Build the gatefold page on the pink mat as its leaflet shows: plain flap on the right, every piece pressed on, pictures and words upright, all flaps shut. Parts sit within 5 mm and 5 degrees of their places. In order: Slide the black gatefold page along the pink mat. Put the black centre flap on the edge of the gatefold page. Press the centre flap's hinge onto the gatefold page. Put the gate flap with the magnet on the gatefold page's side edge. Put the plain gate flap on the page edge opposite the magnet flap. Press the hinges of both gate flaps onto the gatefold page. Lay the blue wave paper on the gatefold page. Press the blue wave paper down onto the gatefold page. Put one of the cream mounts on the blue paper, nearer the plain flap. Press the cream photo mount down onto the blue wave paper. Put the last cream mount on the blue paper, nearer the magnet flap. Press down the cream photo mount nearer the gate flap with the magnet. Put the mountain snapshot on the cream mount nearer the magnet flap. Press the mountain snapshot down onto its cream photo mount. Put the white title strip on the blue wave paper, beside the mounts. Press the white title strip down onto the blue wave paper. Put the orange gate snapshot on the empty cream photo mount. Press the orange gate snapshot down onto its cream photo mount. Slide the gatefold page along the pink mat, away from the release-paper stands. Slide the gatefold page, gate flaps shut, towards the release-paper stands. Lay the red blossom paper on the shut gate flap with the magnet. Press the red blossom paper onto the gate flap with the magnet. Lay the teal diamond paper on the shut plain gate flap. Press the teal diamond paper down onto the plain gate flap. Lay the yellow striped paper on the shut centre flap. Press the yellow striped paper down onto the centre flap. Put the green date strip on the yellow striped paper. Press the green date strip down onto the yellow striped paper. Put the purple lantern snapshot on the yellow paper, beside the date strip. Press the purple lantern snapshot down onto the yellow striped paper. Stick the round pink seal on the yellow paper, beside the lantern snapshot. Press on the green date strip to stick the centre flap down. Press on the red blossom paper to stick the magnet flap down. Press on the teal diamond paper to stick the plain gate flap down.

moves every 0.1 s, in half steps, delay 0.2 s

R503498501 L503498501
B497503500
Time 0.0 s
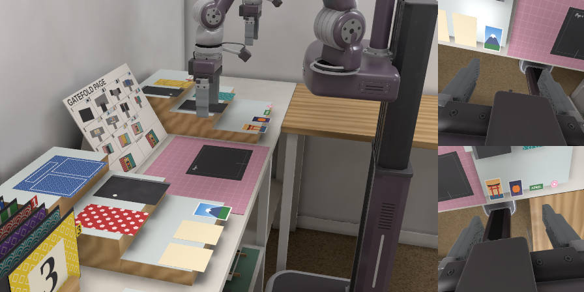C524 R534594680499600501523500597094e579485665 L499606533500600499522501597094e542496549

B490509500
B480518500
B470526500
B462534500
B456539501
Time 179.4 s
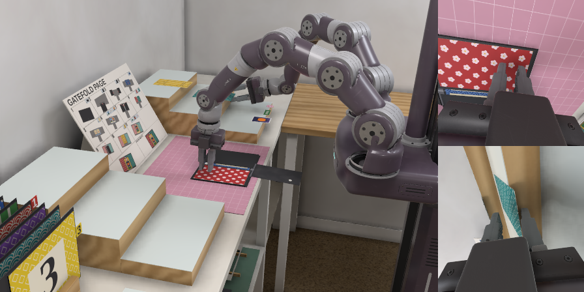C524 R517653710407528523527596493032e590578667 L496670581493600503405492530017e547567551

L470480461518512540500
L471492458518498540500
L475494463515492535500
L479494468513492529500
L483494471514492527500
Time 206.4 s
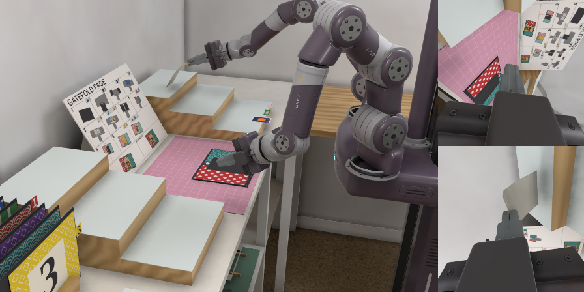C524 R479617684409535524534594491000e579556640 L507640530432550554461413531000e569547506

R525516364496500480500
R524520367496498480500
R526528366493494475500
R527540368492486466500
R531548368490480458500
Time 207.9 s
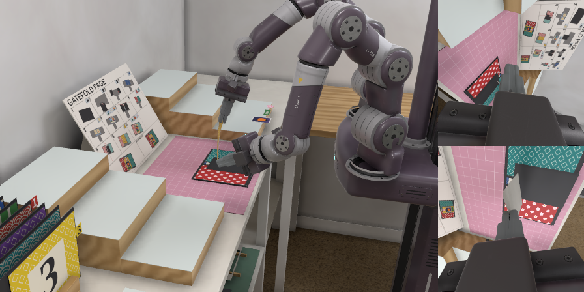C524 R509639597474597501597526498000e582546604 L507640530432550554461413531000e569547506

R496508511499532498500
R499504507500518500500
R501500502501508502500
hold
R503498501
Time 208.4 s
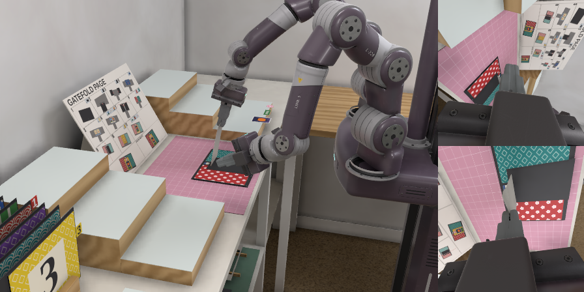C524 R507641599477597506594524475000e579548603 L507640530432550554461413531000e569547506

hold
hold
hold
R502500504
hold
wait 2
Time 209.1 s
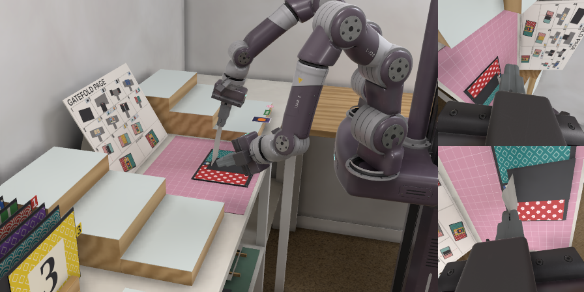C524 R507641599476597507594525475000e579548604 L507640530432550554461413531000e569547506

R509516500
R519532498
R534540494
R547538488
R553540487
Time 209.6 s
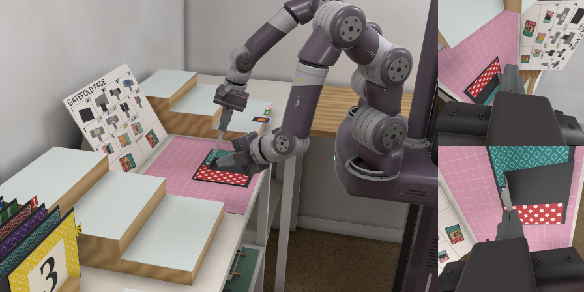C524 R511647598476597507594524475000e579549603 L507640530432550554461413531000e569547506

R553542487
R548544490
R542546490
R534544494
R526540495
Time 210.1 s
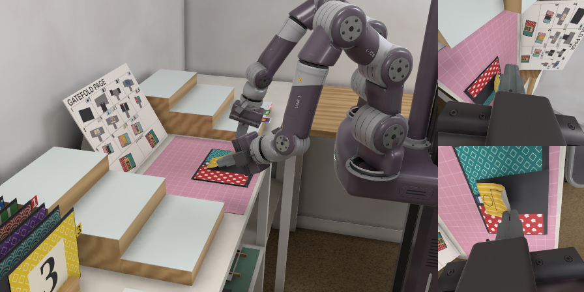C524 R523659595476597506594525475000e581550601 L507640530432550554461413531000e569547506

R521534497
R516530497
R513524499
R508522499
R506518499
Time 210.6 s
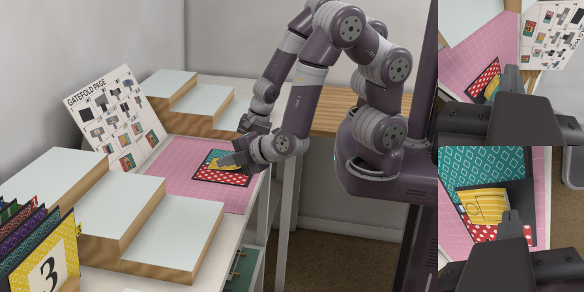C524 R527668594476597506594525475000e579555599 L507640530432550554461413531000e569547506

R504514500
hold
hold
hold
R501498502500502500515
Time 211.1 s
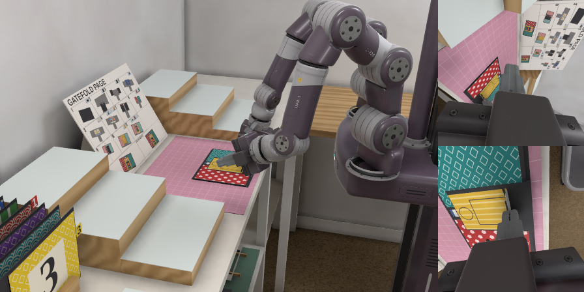C524 R528672594476597506594524475000e578557599 L507640530432550554461413531000e569547506

hold
R503498501500500500500
hold
R508500499498500495500
R518504496496500486500
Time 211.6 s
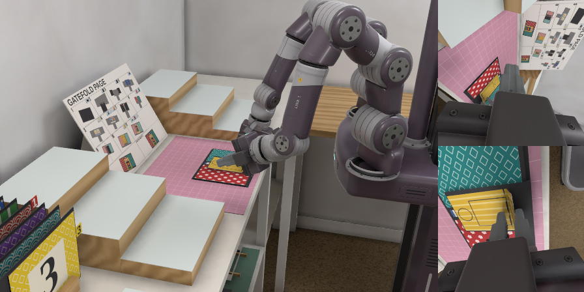C524 R528672594477597506594524475015e577557599 L507640530432550554461413531000e569547506

R523510497495500478500
R520512496493500475500
R515514495491500475500
R510512498494500481500
R506510499497500488500
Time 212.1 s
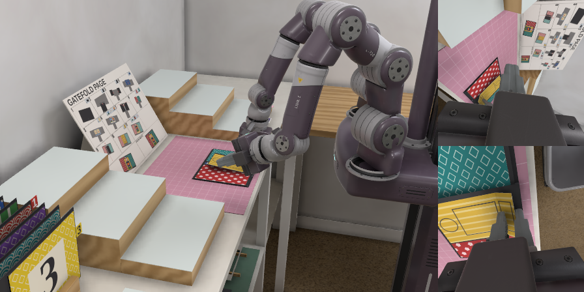C524 R532674593494600502596506474015e572558599 L507640530432550554461413531000e569547506

R504510500498500495500
hold
R503504501
hold
hold
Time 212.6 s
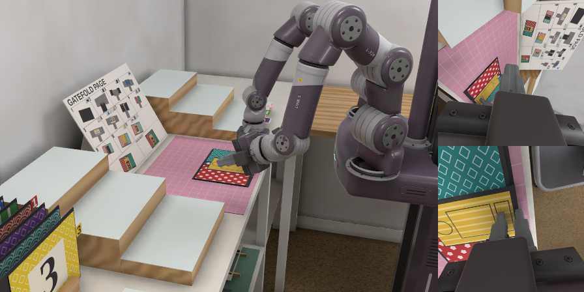C524 R532676593500600500597500474015e569560600 L508640530432550554461413531000e569547506

R503506501499500494500
R503506501497500488500
hold
R503508501
hold
R503506501
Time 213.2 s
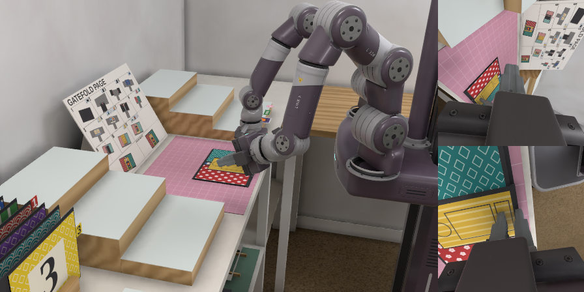C524 R532676593505600498596495474015e568561600 L508640530432550554461413531000e568547506

R503496501
R499484503
R477484508
R455492513
R444498516
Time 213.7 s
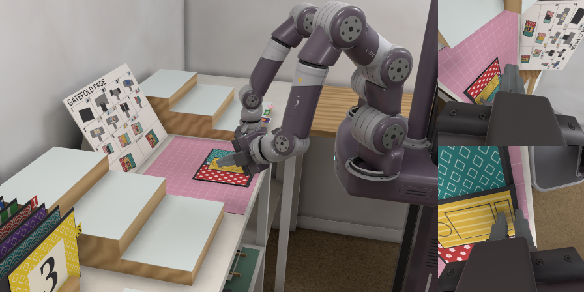C524 R532674593505600499596495474015e568561601 L507641530432550554461413531000e569547506

R446500517
R467504510500500500500
R491510504
R501512502
R503512501
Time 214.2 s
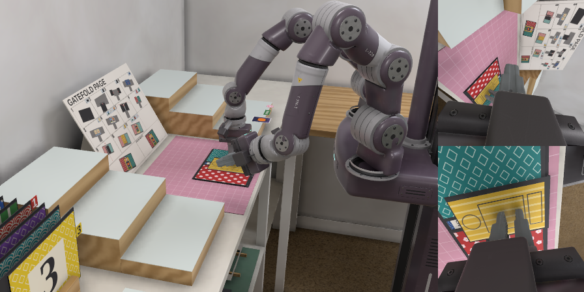C524 R520675596506600499596494474015e563566602 L507641530432550554461413531000e569547506

R503508501
hold
hold
R503506501501500502500
R503508501503500512500
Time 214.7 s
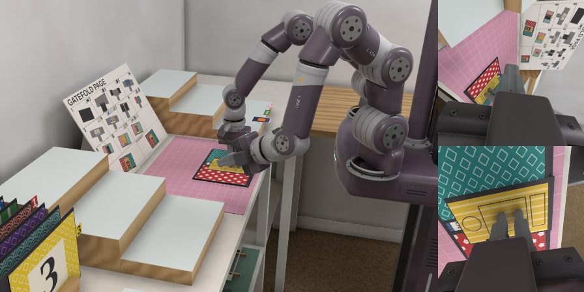C524 R520676596505600499596495474015e562567602 L508640530432550554461413531000e568547506

R503508501506500519500
R503506501505500515500
R504504500
R504494500
R499484503
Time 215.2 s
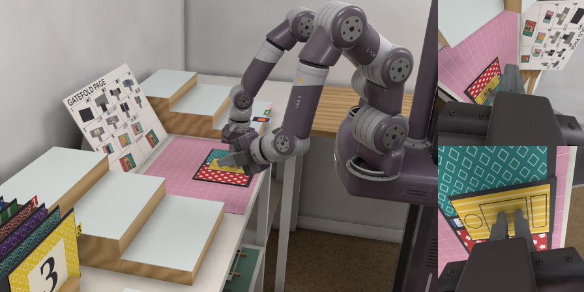C524 R520676596494600501596506474015e565564601 L508640530432550554461413531000e568547506

R477484508
R454490514
R440498518
R440500518
R464504512
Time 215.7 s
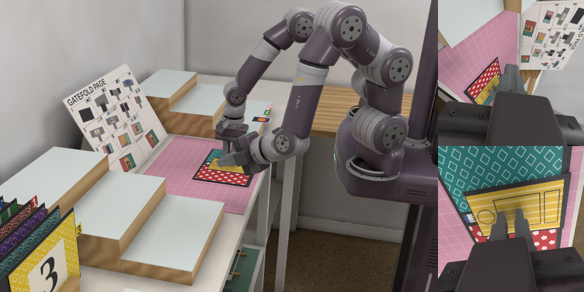C524 R511674598495600501596505474015e562566603 L507640530432550554461413531000e569547506

R488510503
R500512500
R503512501
R503508501
hold
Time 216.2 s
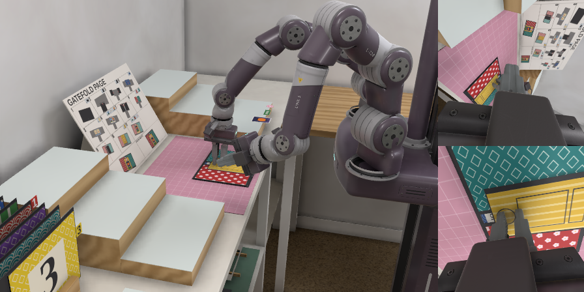C524 R506676599495600501596505474016e559570604 L508640530432550554461413531000e569547506

hold
hold
R503506501497500488500
R503506501495500478500
R503506501495500483500
R503502501498500496500
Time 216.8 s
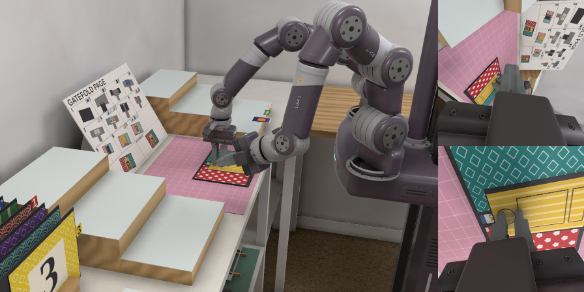C524 R506676599503600499597497474015e557573604 L508640530432550554461413531000e569547506

R503484503503500512500
R503466503507498521500
R502458505504490520500
R504464509501480513500
R502464519501468513500
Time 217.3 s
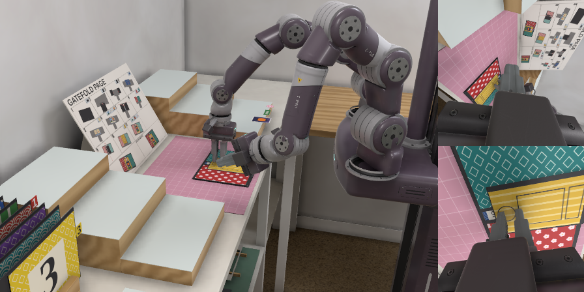C524 R506671600494600501597506477015e561567604 L507640530432550554461413531000e569547506

R501460526502462519500
R502468534502470530500
R503480542503488540500
R505488555502504549500
R507488560503512556500
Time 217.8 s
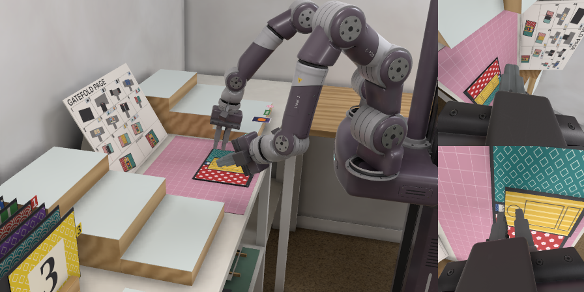C524 R506663607472596499596528501015e570557609 L507640530433550555461413531000e569547506

R515480568503516557500
R521470578505520557500
R530462587507522556500
R537456593508524553500
R550456598510524548500
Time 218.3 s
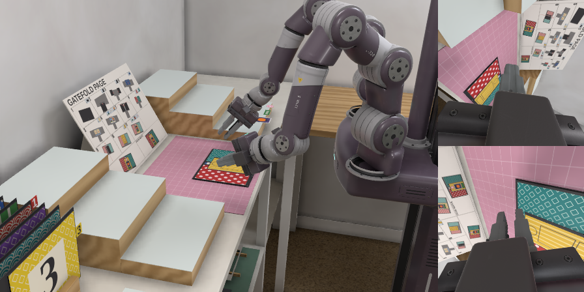C524 R510657625430571509570571491015e581554616 L507640530433550555461413531000e569547506

R560460600511522539500
R571470602508514529500
R576482598504506520500
R580490598503502512500
R582490597502502510500
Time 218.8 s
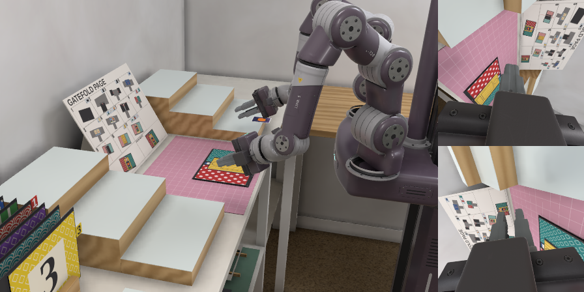C524 R526648651414544523543590488015e590556630 L507640530433550555461413531000e568547506

R582492597501500508500
R582492597501500508500
R583492599501500508500
R583492599501500508500
R583492599503500507500
